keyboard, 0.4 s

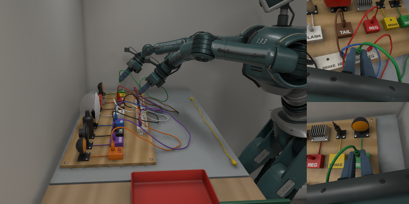R -172 392 1654, -68 71 -17, -25 -1 97, 12. L -53 393 1409, -66 71 25, 35 0 94, 11. Base. Camera 494, 0 30 95, 100 0 0

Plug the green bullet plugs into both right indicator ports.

R> a5 f31 s1 x11 L> a9 f30 w5 x11
